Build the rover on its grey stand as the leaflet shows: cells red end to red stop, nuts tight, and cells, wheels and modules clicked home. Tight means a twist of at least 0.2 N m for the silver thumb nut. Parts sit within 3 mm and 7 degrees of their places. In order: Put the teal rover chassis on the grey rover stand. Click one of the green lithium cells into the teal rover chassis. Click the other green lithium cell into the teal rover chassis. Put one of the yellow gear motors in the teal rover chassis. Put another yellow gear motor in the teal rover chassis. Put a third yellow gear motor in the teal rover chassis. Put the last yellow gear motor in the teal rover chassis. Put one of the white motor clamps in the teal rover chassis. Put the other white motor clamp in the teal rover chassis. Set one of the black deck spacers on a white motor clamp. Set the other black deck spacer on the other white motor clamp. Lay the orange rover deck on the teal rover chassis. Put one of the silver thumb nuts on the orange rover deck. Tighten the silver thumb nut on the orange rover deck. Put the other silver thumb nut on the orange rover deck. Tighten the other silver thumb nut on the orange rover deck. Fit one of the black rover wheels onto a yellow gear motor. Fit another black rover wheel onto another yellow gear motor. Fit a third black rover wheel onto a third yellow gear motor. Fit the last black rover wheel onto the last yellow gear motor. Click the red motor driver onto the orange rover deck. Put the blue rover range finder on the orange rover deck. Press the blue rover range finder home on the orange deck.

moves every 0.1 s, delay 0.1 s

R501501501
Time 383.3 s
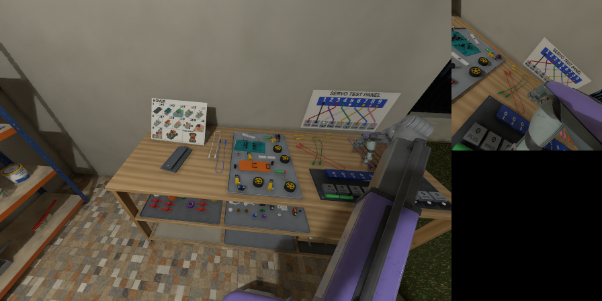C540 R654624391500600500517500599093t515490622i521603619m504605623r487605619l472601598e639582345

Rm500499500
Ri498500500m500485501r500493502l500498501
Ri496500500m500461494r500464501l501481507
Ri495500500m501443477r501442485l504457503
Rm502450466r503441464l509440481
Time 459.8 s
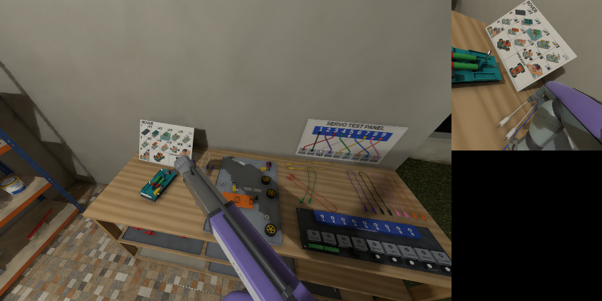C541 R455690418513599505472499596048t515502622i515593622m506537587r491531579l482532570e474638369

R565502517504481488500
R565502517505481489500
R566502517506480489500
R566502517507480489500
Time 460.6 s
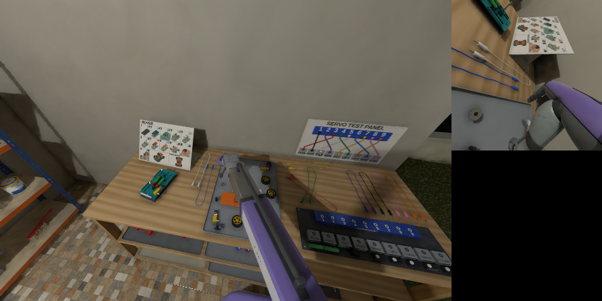C541 R509692434530589534425499566048t515502622i515593622m506537587r491531579l482532570e522643376

R568502517510480492500
R568503517511480493500
R568503517511480494500
R568504516511480494500
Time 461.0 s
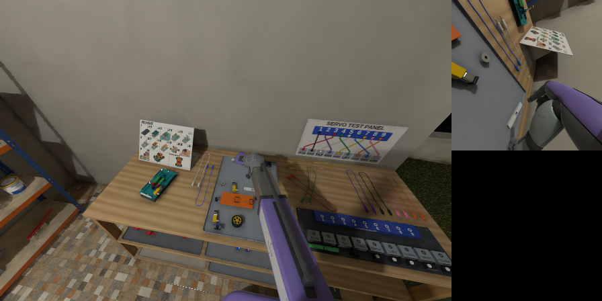C541 R536690440525580554410500543048t515502622i515593622m506537587r491531579l482532570e550643379

R569505516512480495500
R566508516512480496500
R561511515511481497500
R550515512510483498500
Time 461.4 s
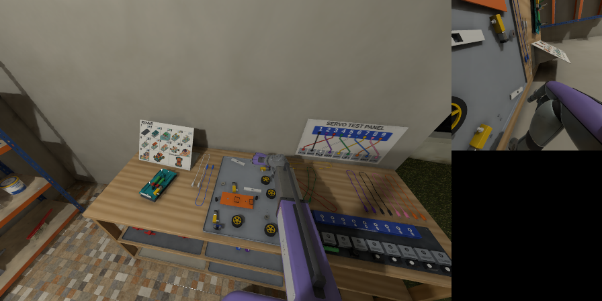C541 R562693448512569571401500516048t515502622i515593622m506537587r491531579l482532570e579650385

R540518509509486498500
R524518505506490499500
R511516502504494500500
R503510500
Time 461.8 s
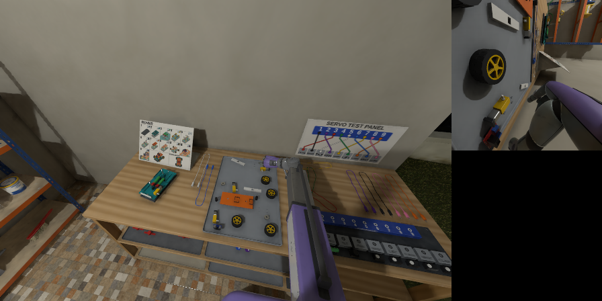C541 R572700451501562579400500501048t515502622i515593622m506537587r491531579l482532570e593659390

hold
hold
hold
hold
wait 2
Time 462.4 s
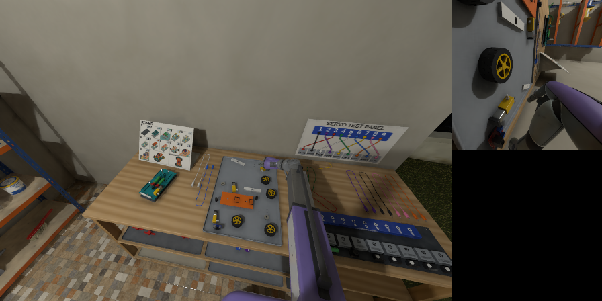C541 R572701451501561579400500501048t515502622i515593622m506537587r491531579l482532570e593661390

R499499498
hold
hold
hold
R500507499
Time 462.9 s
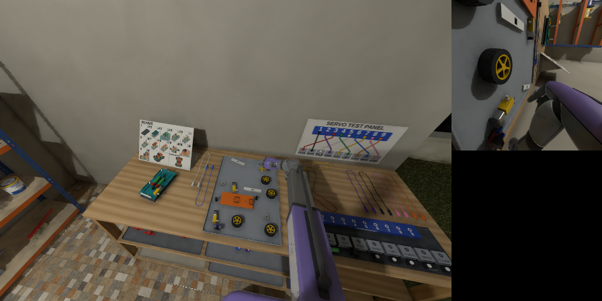C541 R572701451501561579400500501048t515502622i515593622m506537587r491531579l482532570e593661390

R500515499500501500500
R500519499
R500519499
R500518498
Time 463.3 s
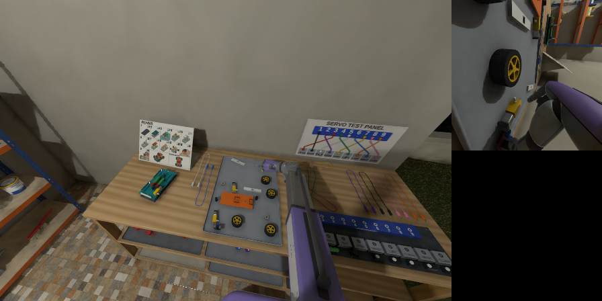C541 R572708450501561579400500502048t515502622i515593622m506537587r491531579l482532570e593667390

R501514499
R501508499
hold
hold
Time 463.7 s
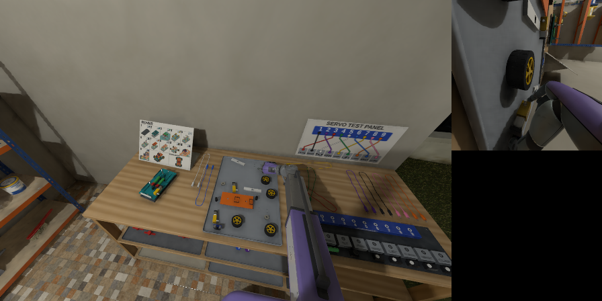C541 R572712450501561579400500501048t515502622i515593622m506537587r491531579l482532570e593671390

Rt500502500i500498500
Rt500505500i500495501
Rt500508500i500492501
Rt500510500i500492501
Rt500509500i500494501
Rt500501500i500491501r500500499
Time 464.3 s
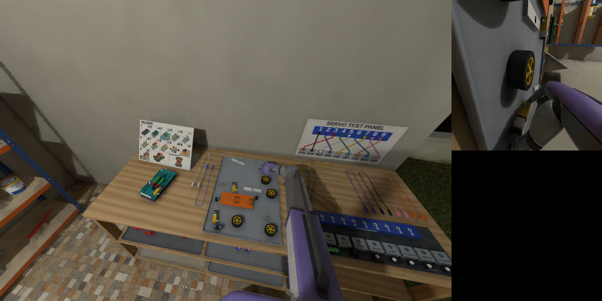C541 R572712450501561579400500501038t515508622i515586623m506537587r491531579l482532570e593671390

Rt501507500i501483500m500498496r500499496l501499498
Rt501516498i501476499l501499496
Rt501522498m500498496r500499496
Rt502525497m500498496r500499496l502499496
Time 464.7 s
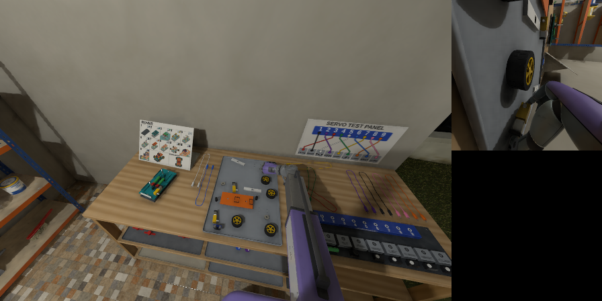C541 R572712450501561579400500501037t515505622i515580623m507535583r492530576l483531567e593670390

Rt502523497m500498496r500499496l501500496
Rt502521497m500499496r500499496l501500496
Ri502480498m500499496r500499496l501499496
Ri502479498m500499496r500499496l501500496
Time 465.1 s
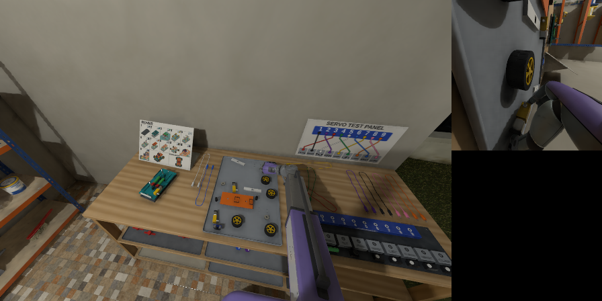C541 R572712450501561579400500501035t515507622i515582623m507533578r492529571l484531561e593670390

R497493499498501500500m500499496r500499496
R493482499495504500500t501520497m500499496r500499496l500500498
R484477499490509501500m500500496r500500496l500500498
R474481498483514502500
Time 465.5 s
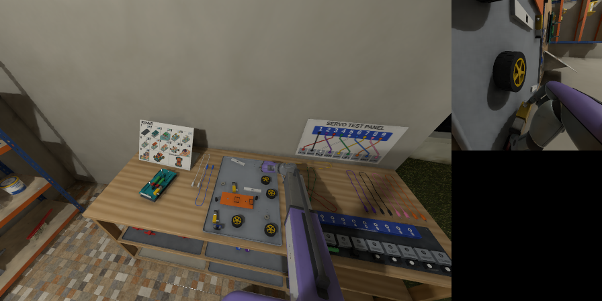C541 R569708450506567574400500507035t516507622i515582623m507532573r492528567l484531557e588664390

R466486498477517503500
R464488499476519505500t499520497m500501498r500500497
R465488500476520507500
R466488500477520509500
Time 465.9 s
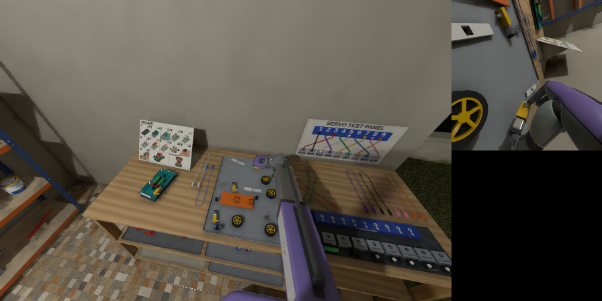C541 R556704449516587546405501532035t515507622i515582623m507533570r492528565l483531556e572653396

R467489500477519510500
R467490499478519512500
R467491499479519514500
R469492499480519515500
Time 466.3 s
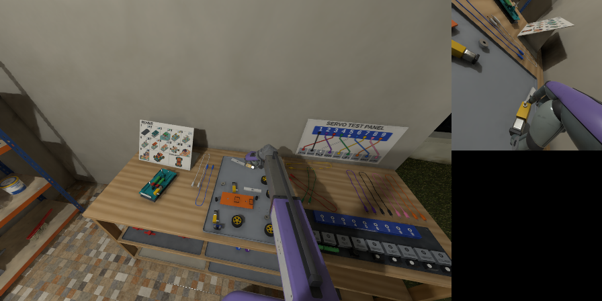C541 R542701448509599513417500556035t515507622i515582623m507533570r492528565l483531556e561646404

R470494499481519516500
R472496499482519517500
R473498498483519519500
R475501498484519520500
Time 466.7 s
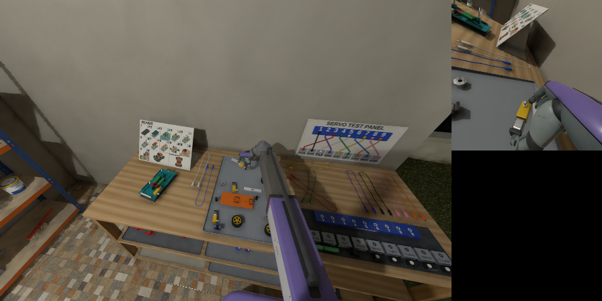C541 R529699447486598487435500576035t515507622i515582623m507533570r492528565l483531556e556647410

R478506498486518520500
R482510498488517520500
R487514498491516518500
R493518498493513515500
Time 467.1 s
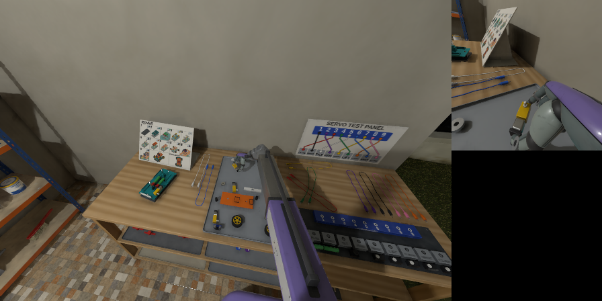C541 R520703446456587477455501589035t514507622i515582623m507533570r492528565l483531556e557656409

R497519498495510512500
R500517498497507509500
R501510498499504505500
R501504499500502502500
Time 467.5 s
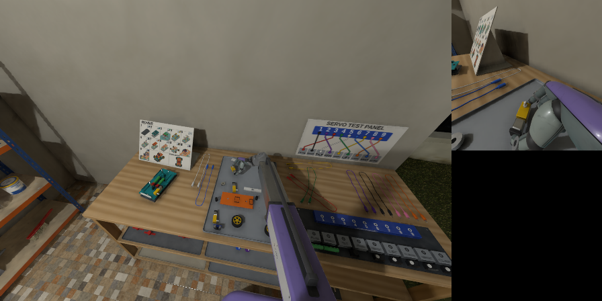C541 R518710446443579478465500594035t514507622i515582623m507533570r492528565l483531556e559665407

hold
R501499499
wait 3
R501499498
R501501497499499501500
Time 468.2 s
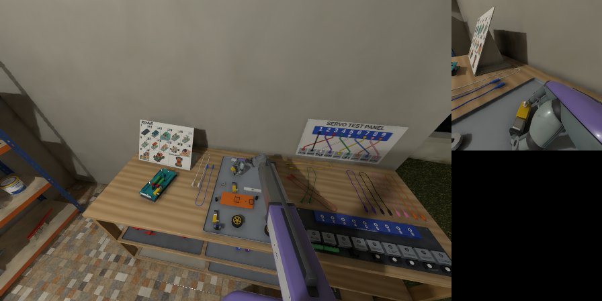C541 R519710446442579479466500594035t514507622i515582623m507533570r492528565l483531556e559666407

R501503497
R501504498
R501503498500500501500
R501503499
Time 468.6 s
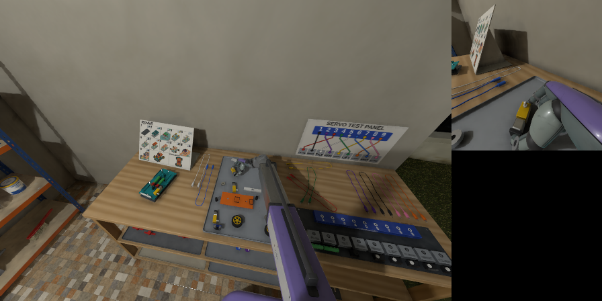C541 R519712445442578477465501594035t514507622i515582623m507533570r492528565l483531556e559668407

R500503499
R500502499
R501501499
R501502499
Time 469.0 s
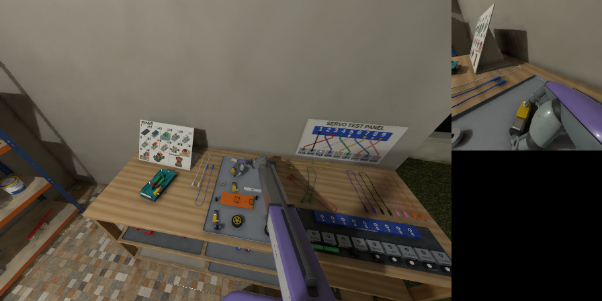C541 R519713445441578477465501594035t515507622i515582623m507533570r492528565l483531556e559669407

R500498499
hold
hold
R501499499
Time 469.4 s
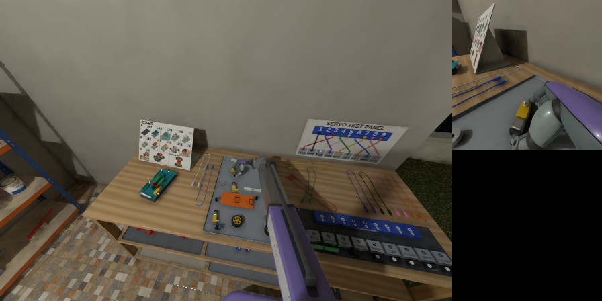C541 R519713445442578477465501594035t515507622i515582623m507533570r492528565l483531556e559669407

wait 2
Rt500515498i501484499
Rt500505500i500495500r500500499
Rt500499500i501500500r500500499
Ri501500500r499500500
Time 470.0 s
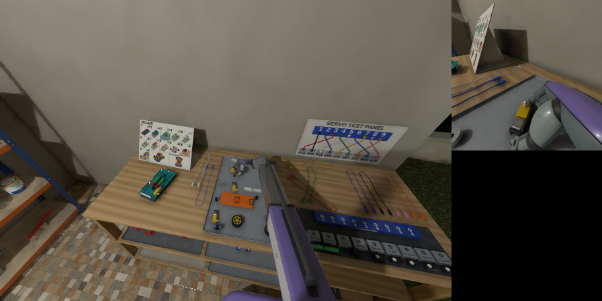C541 R519713445441578477465501594036t515507623i515583623m507533570r492528565l483531556e559669407

Rt499499500i500500501r499500500
Rt500499500i500501500r500500499
Rt500497500i500502500r500500499
Rt500494500i500508499m500500505r500500503l500499503
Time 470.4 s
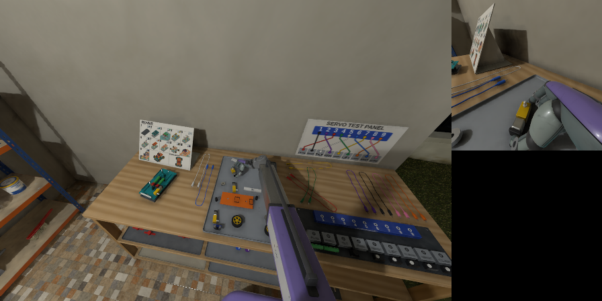C541 R519713445441578477465501594039t515505623i515585623m507533570r492528565l483531556e559669407

Ri500509498m500501510r500501506l499500508
Rt500499499i500505499m500502511r500501506l499500507
R500498498501500499500m500503510r499503506l499502510
R500498498502500495500t500503500m500502507r499502505
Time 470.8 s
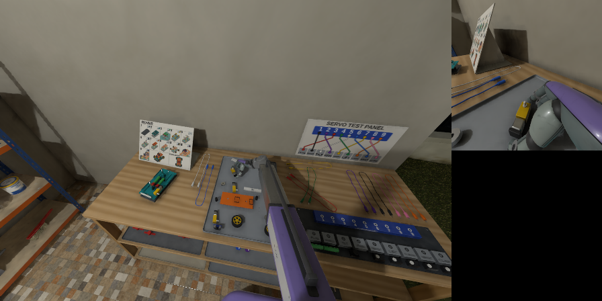C541 R519713445442578477465501594048t515500622i515593621m507534581r492529572l482530563e559669407

R499497498504500489500r500502504
R497497497507500482500t500501500r500501502
R495497496509500476500m500501501r500500501l500501502
R495497496511500472500r500500501
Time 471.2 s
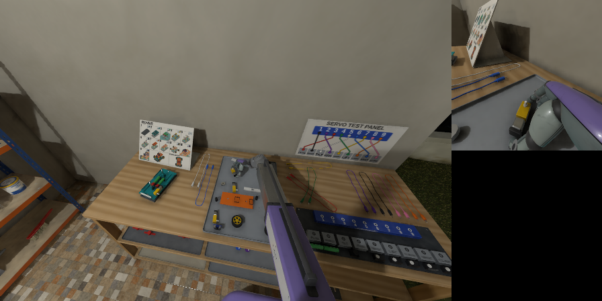C541 R518713445457589483465501594046t515503622i515592621m507536586r491532577l482532569e551662403

R494497496512500470500
R494498496512500469500
R494498496512500469500t499500500
R494499496512500469500
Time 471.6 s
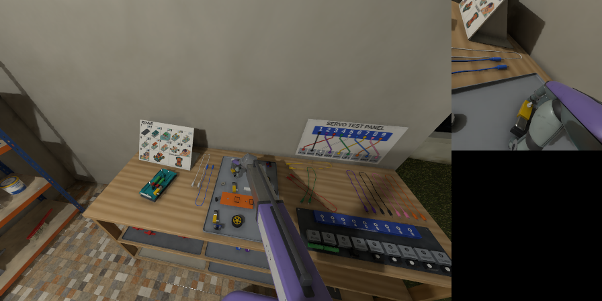C541 R518713444496600498465500594047t515502622i515592621m507536587r491532578l481532570e533657395

R493499496512500469500
R493501496511500469500
R494502497511500470500
R494502497511500470500
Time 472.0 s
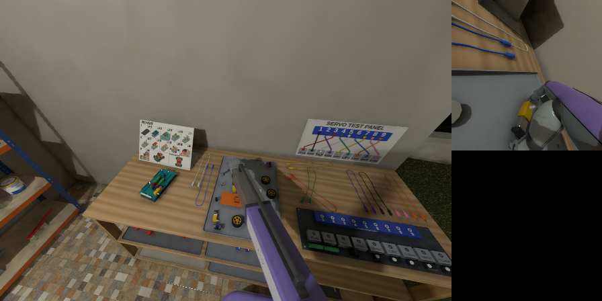C541 R516713444537592513465500594047t514503622i515592621m507536587r491532578l481532570e515660387

R495502497511500472500
R496502498510500476500t501500500
R497502498508500481500
R498501498505500486500
